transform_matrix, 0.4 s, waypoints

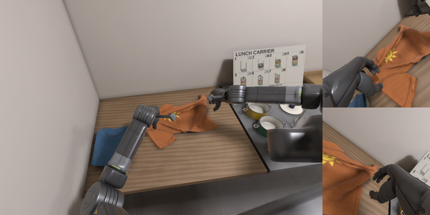R 621 -242 96, 15 3 -99, 98 -15 14, 31, tips 15 24 125, 23 69 126, 6 69 126, -10 40 66, -21 39 60. L 606 74 95, 11 -4 -99, -92 37 -12, 31, tips 15 -24 124, 24 -69 125, 6 -70 125, -10 -40 66, -22 -40 60. Base. Camera 26 193 764, 70 -18 -69, -29 -96 -4
right matrix: 0.145 0.978 0.151 0.621 0.988 -0.151 0.032 -0.242 0.054 0.144 -0.988 0.096; gripper: 0.031; thumb: 0.015 0.024 0.125; index: 0.023 0.069 0.126; middle: 0.006 0.069 0.126; ring: -0.010 0.040 0.066; little: -0.021 0.039 0.060
left matrix: -0.370 -0.923 0.109 0.606 -0.929 0.368 -0.041 0.074 -0.002 -0.116 -0.993 0.095; gripper: 0.031; thumb: 0.015 -0.024 0.124; index: 0.024 -0.069 0.125; middle: 0.006 -0.070 0.125; ring: -0.010 -0.040 0.066; little: -0.022 -0.040 0.060
base: 0.000 0.000 0.000

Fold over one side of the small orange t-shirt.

right matrix: 0.205 0.978 0.031 0.590 0.979 -0.205 0.008 -0.222 0.014 0.029 -0.999 0.078; thumb: 0.015 0.023 0.125; middle: 0.006 0.070 0.125
left matrix: -0.441 -0.897 0.031 0.565 -0.898 0.441 -0.013 0.065 -0.002 -0.033 -0.999 0.079; ring: -0.010 -0.041 0.066
